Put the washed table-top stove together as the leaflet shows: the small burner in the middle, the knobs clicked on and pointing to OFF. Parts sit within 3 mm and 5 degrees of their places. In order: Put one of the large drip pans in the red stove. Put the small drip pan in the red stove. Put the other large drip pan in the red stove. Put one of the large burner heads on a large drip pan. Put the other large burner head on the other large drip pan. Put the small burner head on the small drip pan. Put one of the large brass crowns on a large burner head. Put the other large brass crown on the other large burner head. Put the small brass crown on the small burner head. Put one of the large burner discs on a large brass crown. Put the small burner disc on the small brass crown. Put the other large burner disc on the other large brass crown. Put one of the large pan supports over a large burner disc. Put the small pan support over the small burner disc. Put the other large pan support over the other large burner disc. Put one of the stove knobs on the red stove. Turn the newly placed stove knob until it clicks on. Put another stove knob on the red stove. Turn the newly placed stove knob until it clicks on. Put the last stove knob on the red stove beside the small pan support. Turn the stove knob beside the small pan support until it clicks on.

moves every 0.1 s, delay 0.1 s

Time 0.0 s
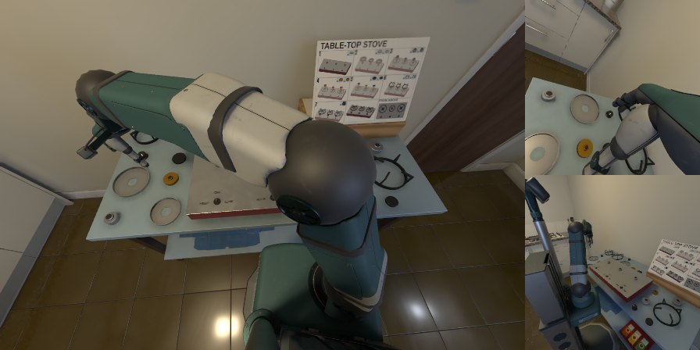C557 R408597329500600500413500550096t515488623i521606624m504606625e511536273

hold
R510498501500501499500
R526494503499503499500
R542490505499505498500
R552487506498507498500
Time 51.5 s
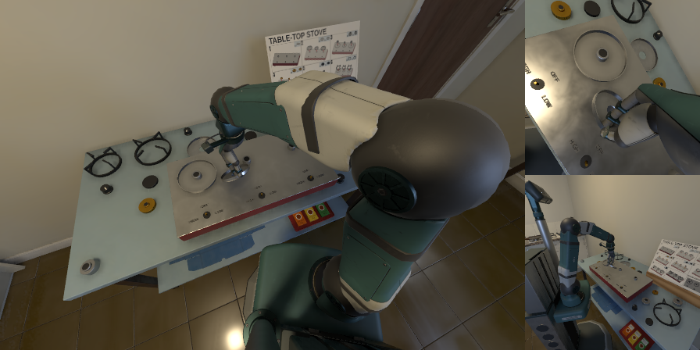C557 R479622331535582455449557565000t516540624i522553625m504552625e529530273

R499488503490500492500t502522490i498485493m500492495
R500483507494501495500t502519492i499487494m500493496
R501478513498502498500
R503477524500504500500t502520492i501485494
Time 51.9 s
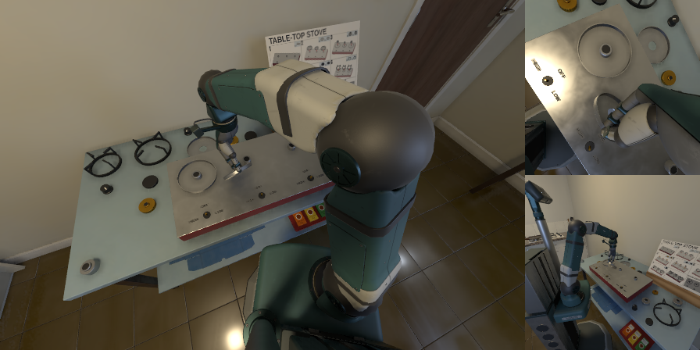C557 R479616332543571444457571556000t516541624i519553625m503552625e524533280

R504480534500506500500t502522490i500483493m501492496
R503484541500507500500t502525488i499481491m501490495
R503489542500507500500t501527487
R503500539500506500500m502488494
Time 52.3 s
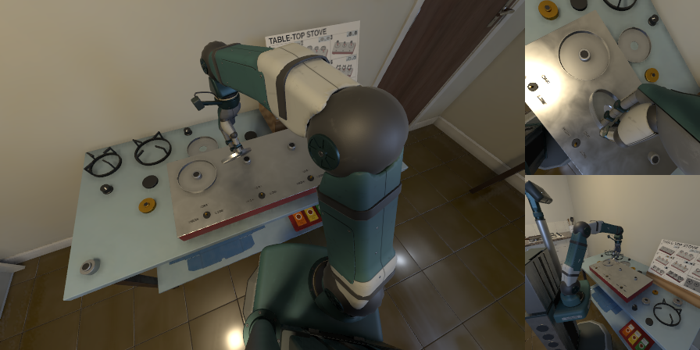C557 R480607345539571441461571559000t517540624i525552625m503553626e522536287

R503512535500505500500m502490494
R501522523
R501527509t500525488i502480491m500492495
R504525495504500502500
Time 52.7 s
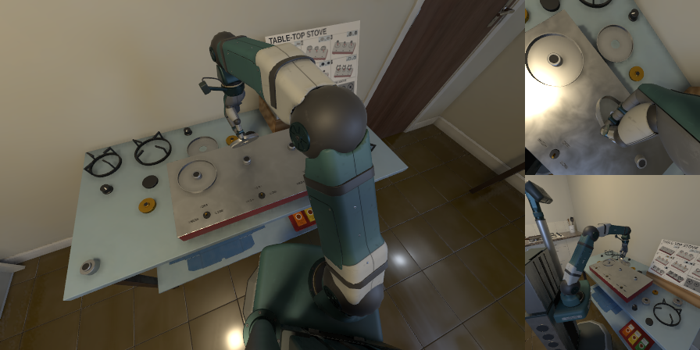C557 R481611359535570438466571561000t518542623i518553625m504551624e519543298

R508519487508500505500
R509511485511500506500t498524488i501479490
R507507487511500506500
R505506490511500506500
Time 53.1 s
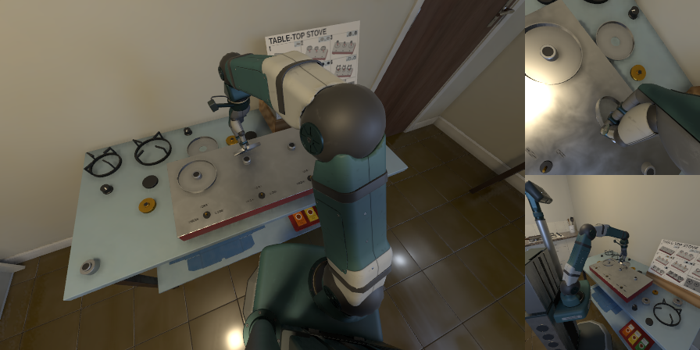C557 R483620356531577445462563567000t518542623i519553626m504551624e523539292

R505506491511500507500
R506506491511500507500
R506506491511500506500
R504505493509500505500t496525488i498481490
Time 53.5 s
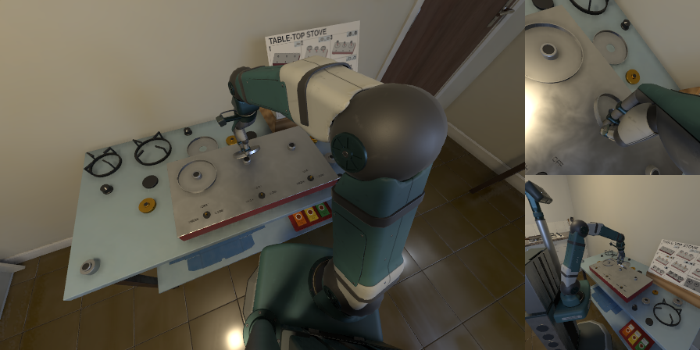C557 R485623352524588458457548576000t518542623i521553626m504552625e529533281

R503504495507500504500t496522490i499483492m500492496
Rt494517493i498487494m500494497
R501501499
Ri502485494
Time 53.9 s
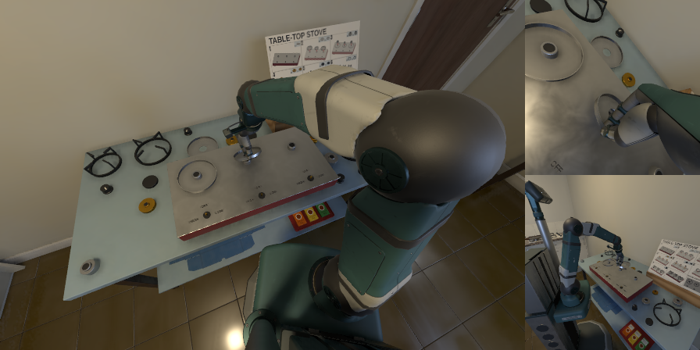C557 R486625350519592467455538581000t516542624i517553625m503552625e532530275

hold
R500500499
R497501497501499501500
R494503494503498502500
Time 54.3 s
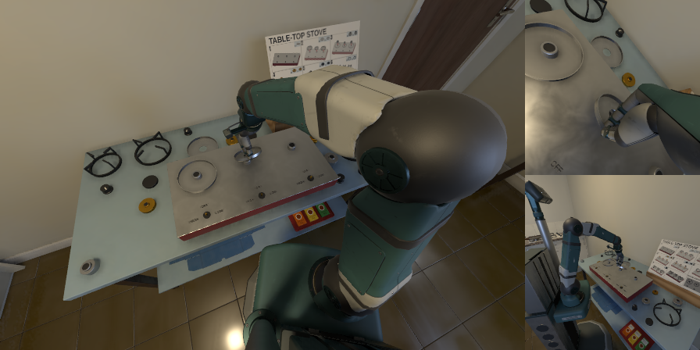C557 R486625350519592467455538581000t516541624i517553625m503552625e532530275

R496503494504498502500
R499503496504499502500
R501504497504500503500
R501504497504500503500
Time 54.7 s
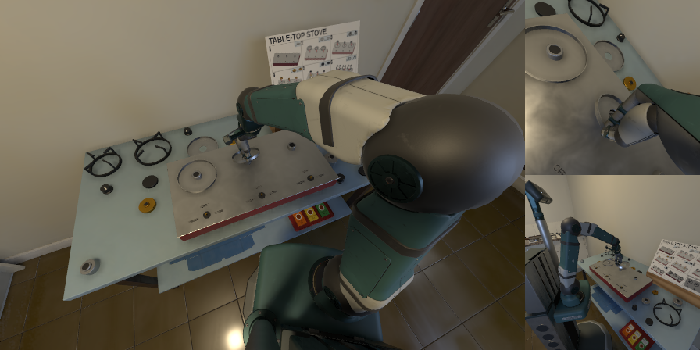C557 R485626349517594471452533581000t516541624i517553625m503552625e533529273

R501504497504500503500t495517492i503485493
R501503498504500503500
R501503498505500503500
R501504497504500503500t498519492i498492496
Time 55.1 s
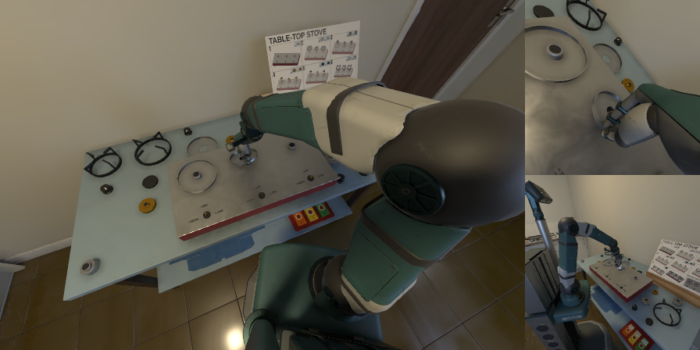C557 R485628348513597477451526583000t513540624i522551625m503553625e535529270

R501504497504500503500t501519492i497494498m501492496
R501503497504500503500
R502504495504499502500i499492497
R502504493504499502500
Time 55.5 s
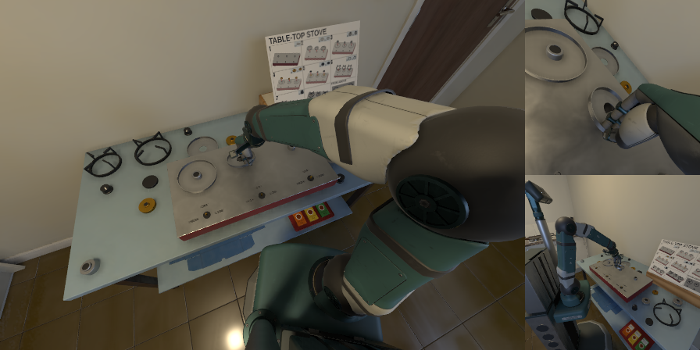C557 R485630347509598484451519585000t511540623i521551625m504553625e536528267

R501504494504500503500t503519493i499491496
R501504495504500503500
R501505497504500503500
R501504498504500503500t504519492
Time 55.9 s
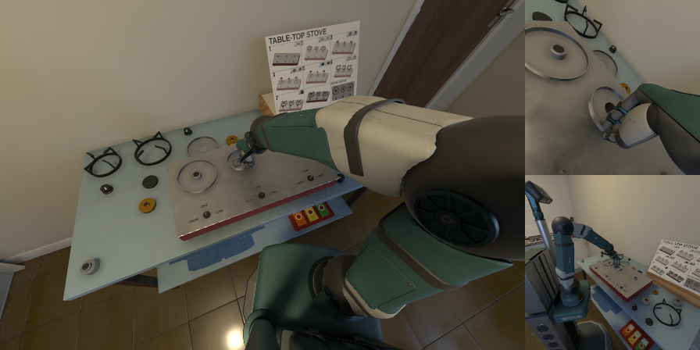C557 R486631345506599490449512585000t511540624i521550625m504553625e538527264

R501504498504500503500
R501505498504500502500
R500505498504499502500t505520492
R500505498504500503500
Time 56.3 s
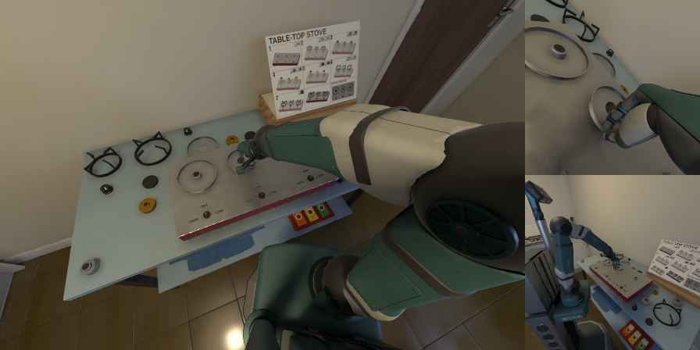C557 R486633345502600496449505586000t511540624i520550625m504553625e539527263

R501506498505500503500
R501509498504500503500
R501510499504500502500t506523490i500489495m501491496
R501509499503500502500t506526488i499488494m501490495
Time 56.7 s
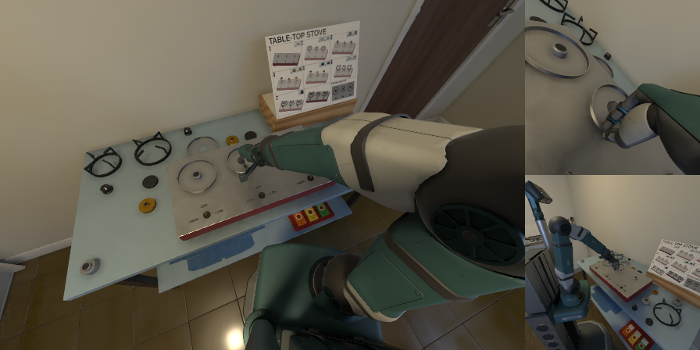C557 R486635344498600503449497586000t512539624i520550625m504553625e539527262

R501505499502500501500t506529486i499487493
Rm500489494
Rt505519490i498487493m500493496
Rt503513494i495491496m501494497
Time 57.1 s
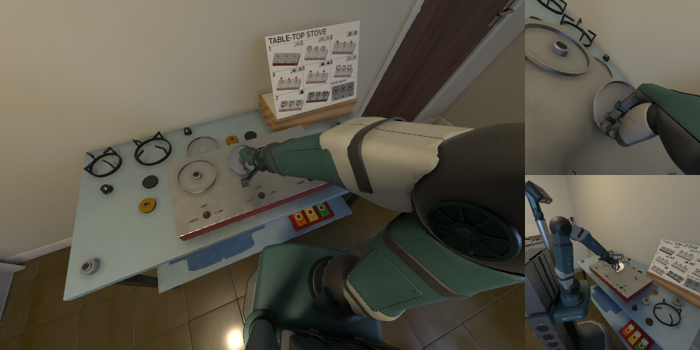C557 R486637344496600506449493586000t514548621i524547623m504550624e539527262

hold
Rt503509496i496491496
Rt504510495i499488494m500494497
R499498500t504511495i499487494
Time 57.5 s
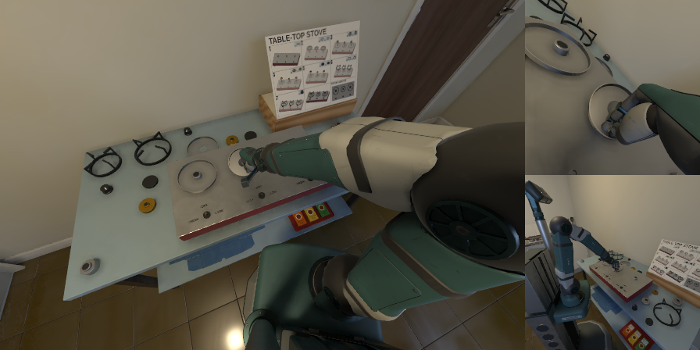C557 R486638344497600506449493586000t513554619i520548624m504550624e539527263

R499492500t506511494i500486493m502493497
R498486499t506511494
R494483495498498499500t502504497i499493497m501496498
R489485491497496498500t500497500i500498500m500498499
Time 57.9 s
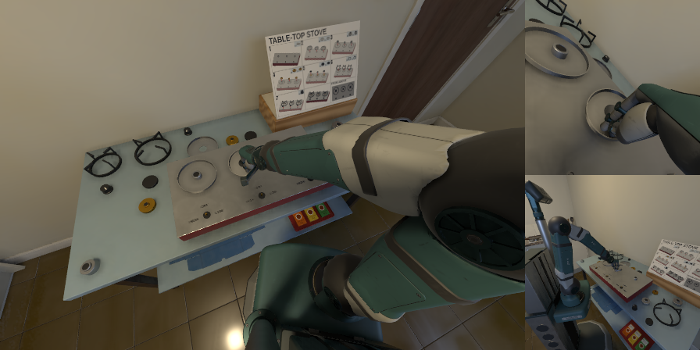C557 R486635344497600506449493586000t515554619i522546623m504549624e540527261

R487488489496495497500t499490503i500503502m499501501
R488492490496496498500t498489503i500504502
R492496494
Rt498490502m500502501
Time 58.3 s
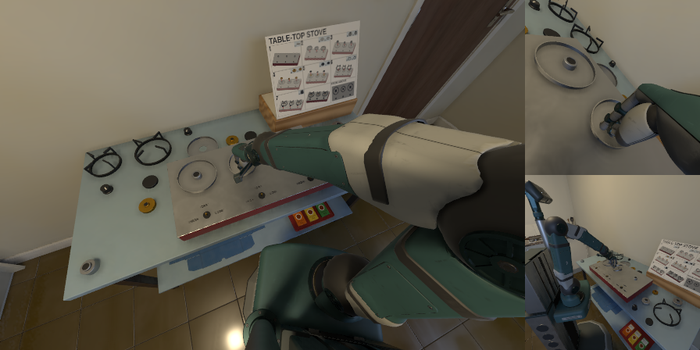C557 R481630340500600501444499583000t514551619i523548625m503549624e541527258

Ri501503500
hold
R497501499500499500500t497491502i502505501
R489502497500497500500t497490502i502505502m500503502
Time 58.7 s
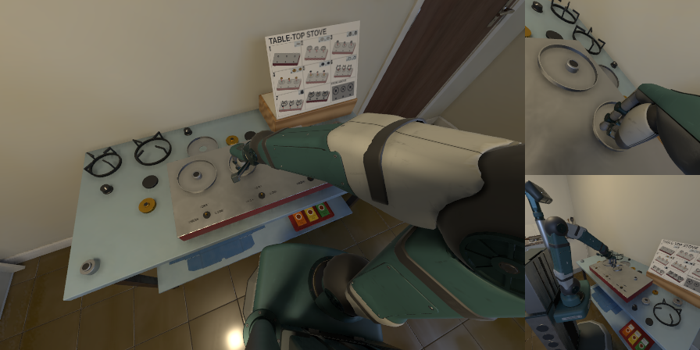C557 R480629339500600500443500582000t514550617i523547624m504548624e541527258

R480503495500495500500t496484503i502507503
R475504494500494500500i502506503
R474505494500494500500t496487503i501502501
R479508494500495500500t499493502i499499500
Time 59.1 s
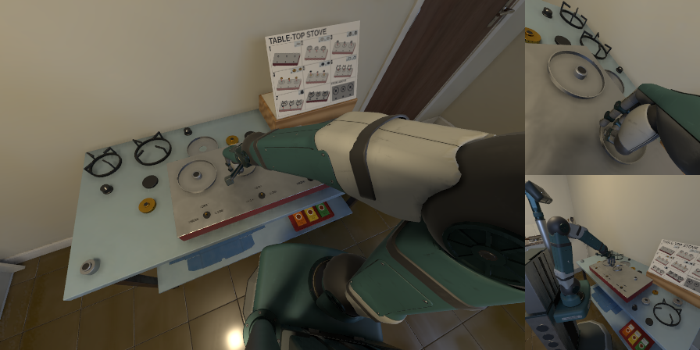C557 R474631338500600500439500579000t512539619i526554627m504550625e539527261

R486513496500497500500t501497502i498498499
R492516497t502499502
R497516499t502498501i498497499m500499499
R501511501t503509498i498491497m501495498
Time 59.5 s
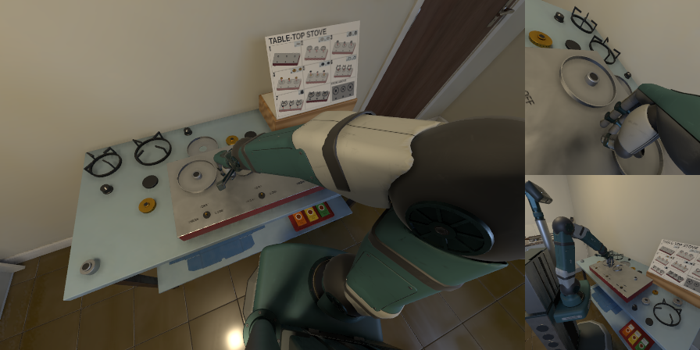C557 R468635336500600500435500576004t512532622i524552626m504551626e534528265

R503506504500501500500t504520493i496484493m501492496
R504503506500502500500t504525490i497483491m501492495
R505501507500502500500t503518492i497489494
R505500507500502500500t502508497i498494498m500497499
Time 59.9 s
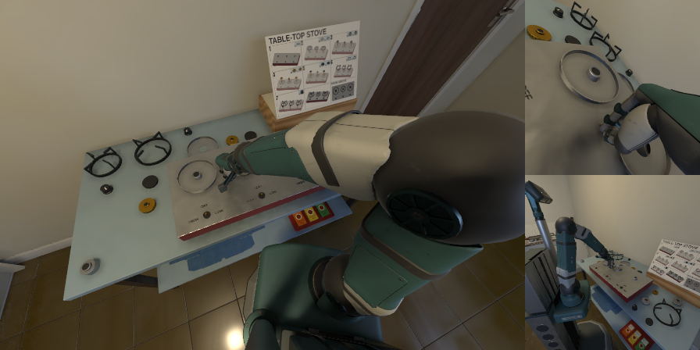C557 R468639338500600500436500577000t513541620i523544623m504546623e533528267

R505499507500502500500t502500500i502497500m500499500
R505500507500502500500t502493502i503502501m500502501
R505500507500502500500t501492502i501504501m500503501
R505500507500502500500
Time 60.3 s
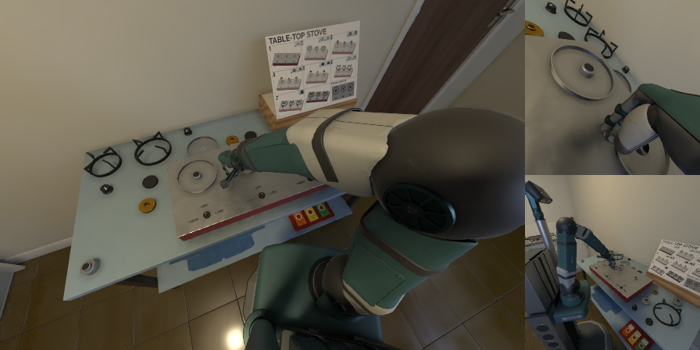C557 R470639340500600500438500578000t513539620i522546624m504547624e533528268

R505500506t501504499i499497499m500499499
R503500504500501500500t502517494i498489495m500494497
R501499501t503524490i497484492m501492495
R498497497500499500500t503519492i497488493
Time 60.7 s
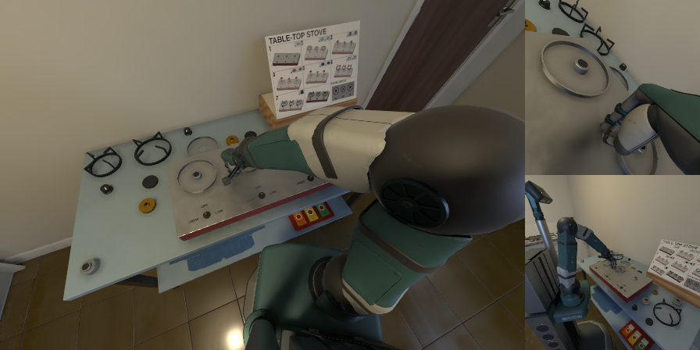C557 R472639343500600500440500580000t514539621i523546624m504548624e533529269

R497494495t502509497i498494497m500497499
R498488496t502501500i501498499m499499500
R500483499t501493502i502502501m499502501
R500481500t500491502i500504502
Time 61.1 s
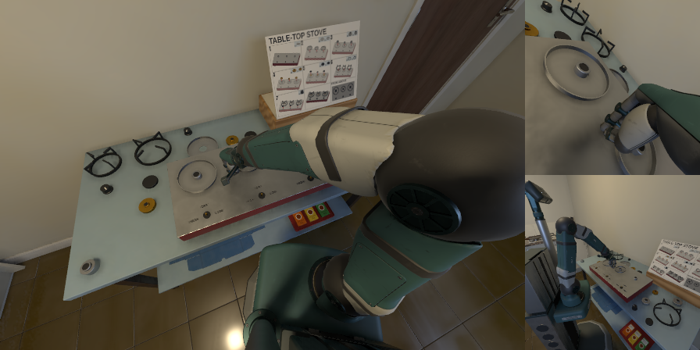C557 R471636341500600499439501579000t513542620i522546624m504548624e534528267

R500485500
R500491500t501503500i499497499m501499500
Rt503516494i498488494m501495497
Rt504524490i498483491m501492495
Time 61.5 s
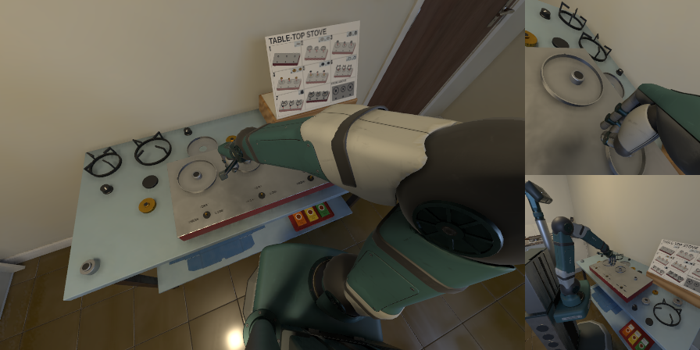C557 R471630341500600500439500579000t513535622i522549625m504549625e536527264

Rt503519492i498488493m501493496
R497498504t503513494i498491495m501496498
R488492513t503506498i503498499m500502500
R478488524500499500500t502495502i504508502m499510502
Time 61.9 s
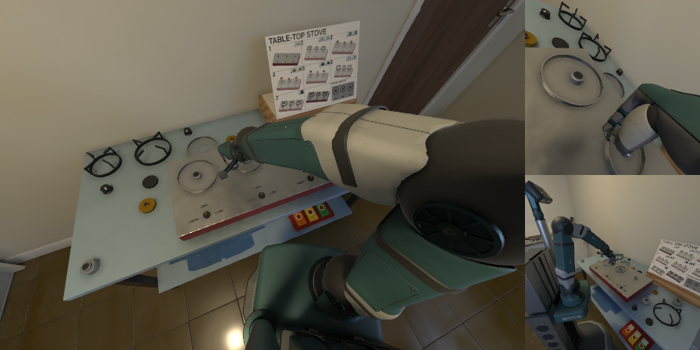C557 R471630342500600500439500579000t512541620i517547624m505548624e536528264

R469490535t501488503i504517503m499512501
R464495541i502515502m499511501
R463503543t501492502i501509501m500506501
R463510543t501498501i500502500
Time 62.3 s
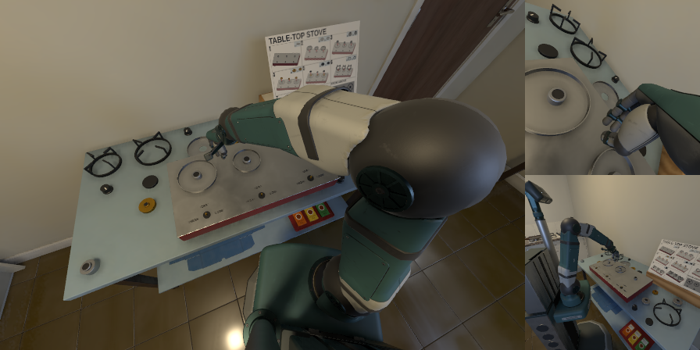C557 R459626355501600499438501579012t513533622i522561626m504559625e528531274

R464516542501499501500t501500501m500501500
R464520542
R465523541t501501501i499499500
R466525541
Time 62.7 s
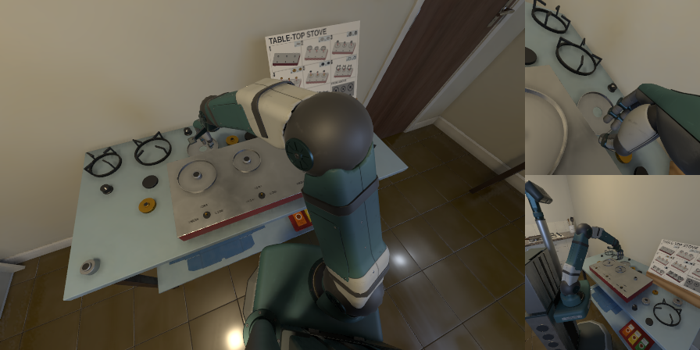C557 R445632372501600499437501578017t514530624i522563626m504562626e515541290

R466525540i499499499
R468525538m501499500
R472525533t501501500i500499499
R478524526
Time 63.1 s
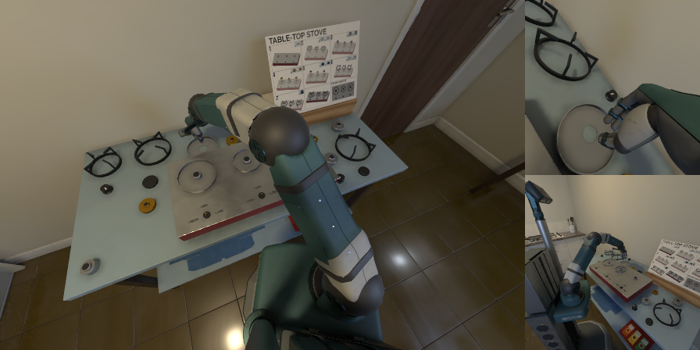C557 R431642389501600499437501578016t515531624i521562626m504562625e503557305

R487523516
R495520507
R499512502
hold
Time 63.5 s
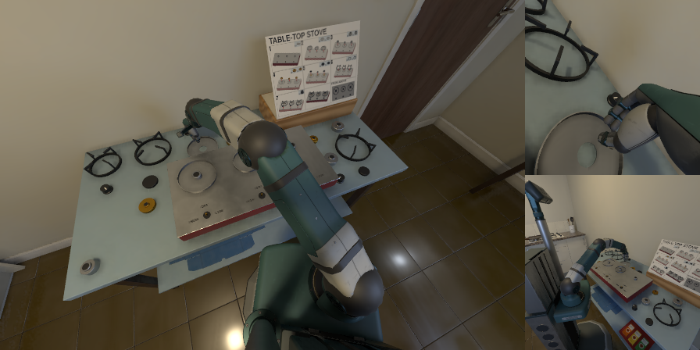C557 R425651396500600499437501578014t515532624i521561625m504561625e498569311

hold
R501499500
R501501500
R501507500
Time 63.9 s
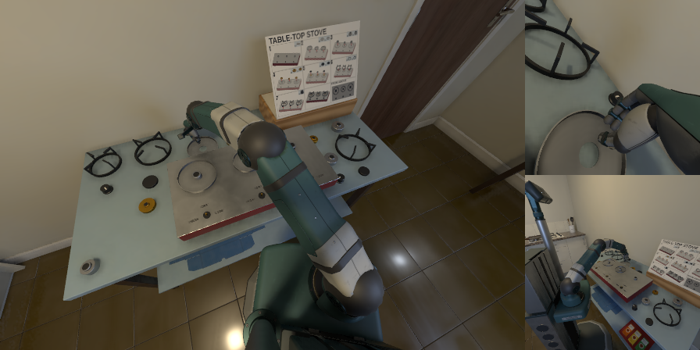C557 R425652396500600500437500578014t515532624i521561625m504561625e498570311

R500512501
R498513503
R496509506
R494504508
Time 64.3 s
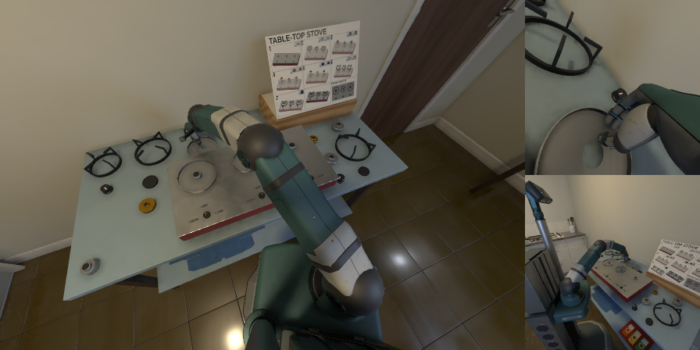C557 R424657397500600500437500578014t515532624i521561625m504561625e497572312

R492501510
R491501511
R491501511
R491501510m499502500
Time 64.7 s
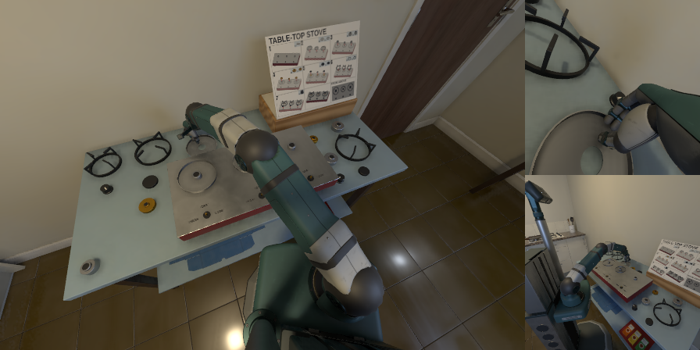C557 R421657401500600500437500578013t515532624i521561625m505560625e495578315

R492501509m499503501
hold
hold
Rm500503501
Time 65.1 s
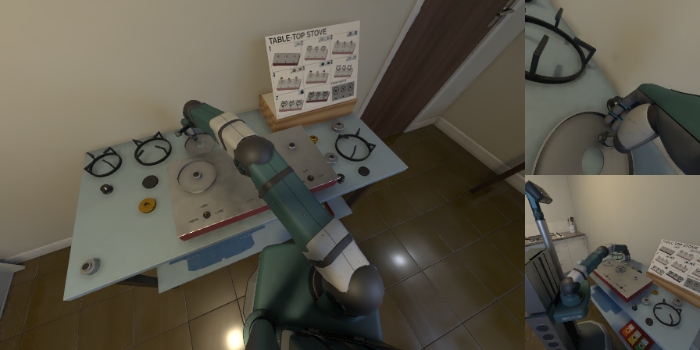C557 R418657404500600500437500578014t515532624i521561625m504560625e493585317

hold
R502499497m500503501
R511494486501500501500
R521487474502500502500
R530480464503500503500m500499500
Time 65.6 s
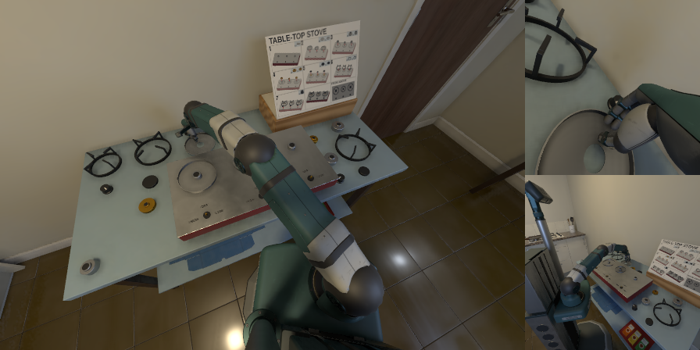C557 R420657402499600500437499578015t515532624i521561625m504563626e495580315

R532481461503500502500
R530486463503500502500
R525494469502500502500
R515507481
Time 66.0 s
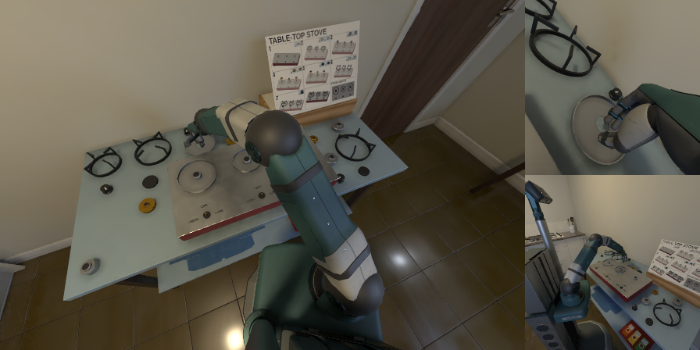C557 R432650387495600506438492578014t515532624i521561625m504562626e504556304

R506515492
R501512499
hold
hold
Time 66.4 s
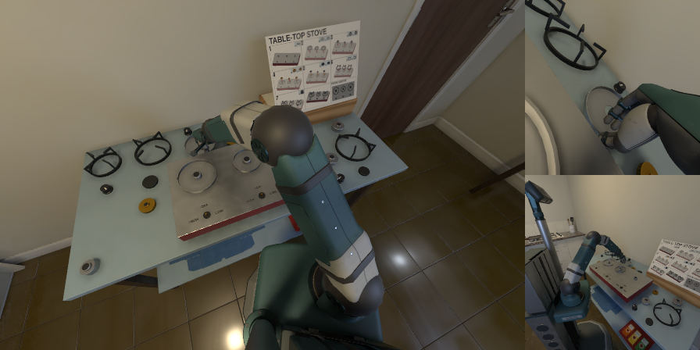C557 R436653382494600506438491578014t515532624i521561625m504562626e505553302

R503506499
R505511499
R504513500500500500500
R501511501
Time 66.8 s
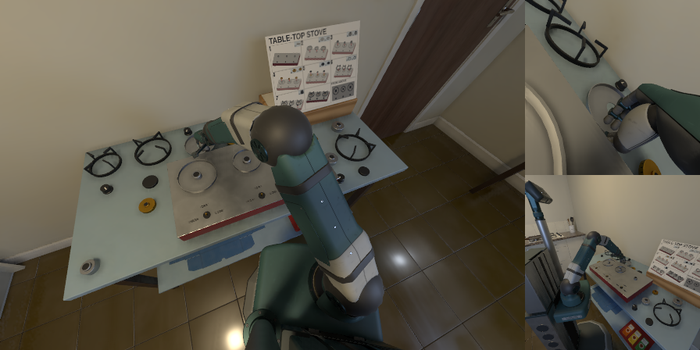C557 R437655382495600506438492578014t515532624i521561625m504562626e505554303

R500506500
hold
R501501499500500500500
Rm500499500
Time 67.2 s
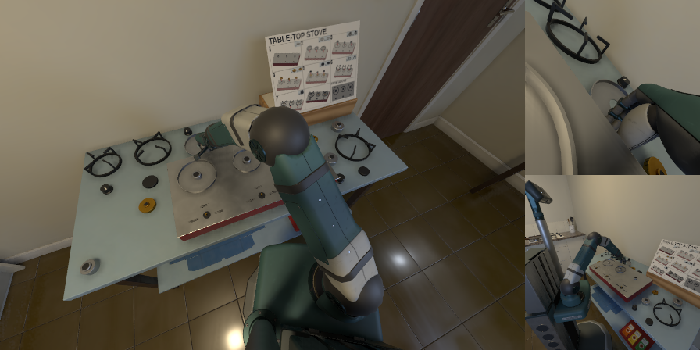C557 R437658382495600507438491578014t515532624i521561625m504562625e505555304

R500501500
Rt500505499i500497499m500498499
R499501501t501512496i499493497m501496498
Rt501516495i499490497m501495498
Rt502519492i499488495m500493497
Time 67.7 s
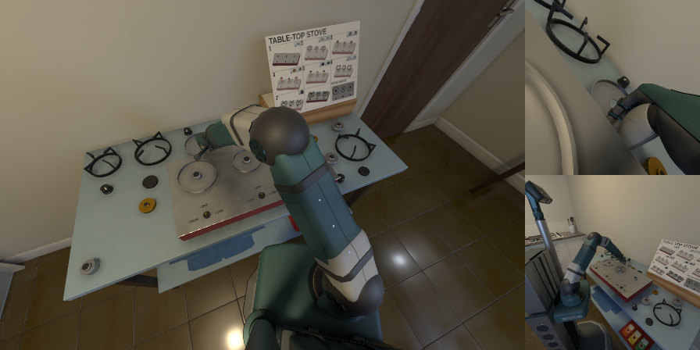C557 R437658382495600507438491578007t516537623i521558624m504560624e505555304

Rt502518492i499487495m500493498
R500500500m500496498
Rt502518492i500486495m500495499
Ri500486494m500495498
Rt503519491i500485494m500494498
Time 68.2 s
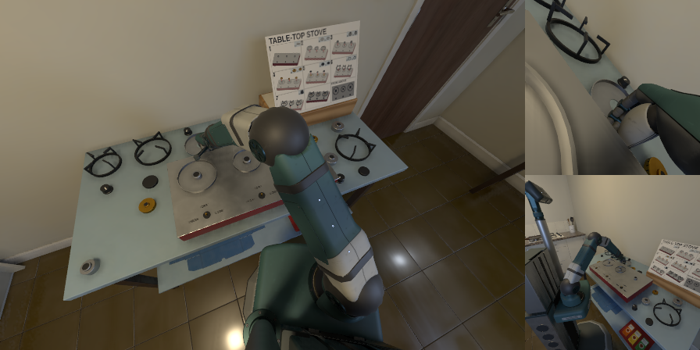C557 R437658382494600507438491578000t516544621i520555624m504555623e504555304

Rt502520491i499484493
hold
R500500500
R500497500498500498500i502484493m501493497
R499494501496500497500
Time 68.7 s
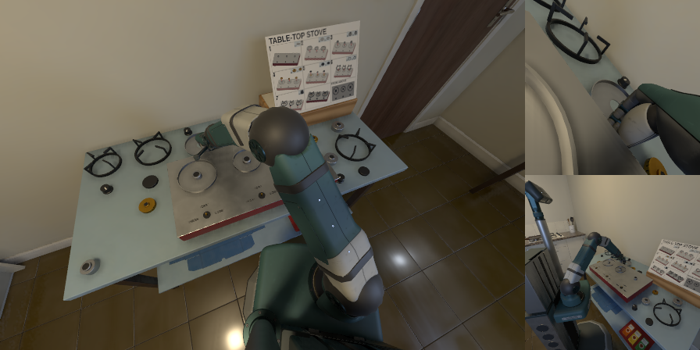C557 R437658382495600507438491578000t515544622i517554624m504555624e504555304

R499491501495500496500
R499490501495500496500
R499489501494500495500t502521490
R498488501493500494500
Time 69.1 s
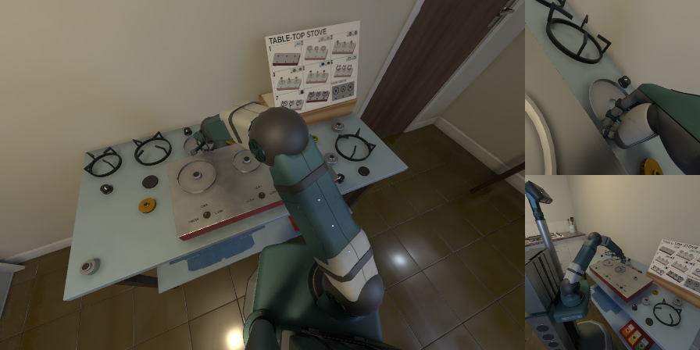C557 R437655382500600500438499578000t516543622i523554624m505554624e504555304

R498485501491500492500
R498483502489500491500
R498482502488500490500
R498483502488500490500
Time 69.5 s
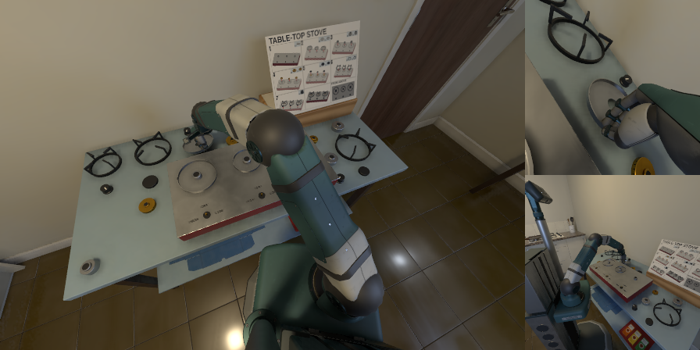C557 R436649382510599488438516577000t516543622i523554624m505555624e503558306

R498483502488500490500
R499483501487500490500
R503483498487500490500
R506481494488500490500t503522489i496484492m500492496
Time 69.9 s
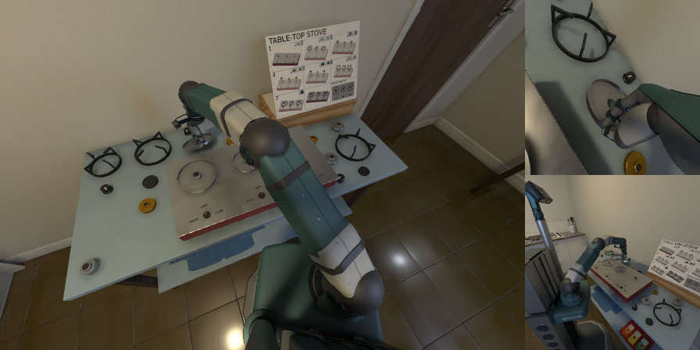C557 R436642382523593471442538572000t516543622i523553624m505555624e498568311

R508476491490500492500
R507475491493500495500
R505482494497500497500
hold
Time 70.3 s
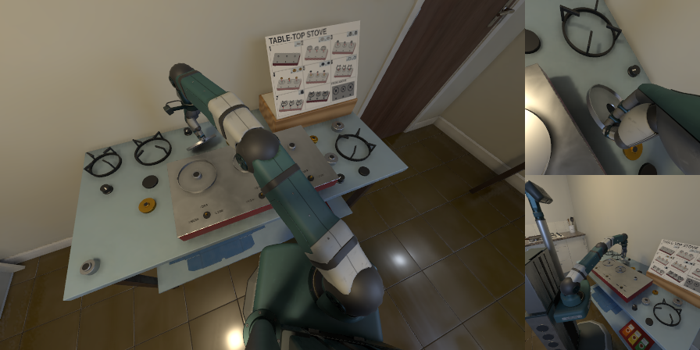C557 R439633379533585458447553566000t515543622i518554624m504554624e496577315

hold
hold
R497512504502500501500
R493523507504500503500
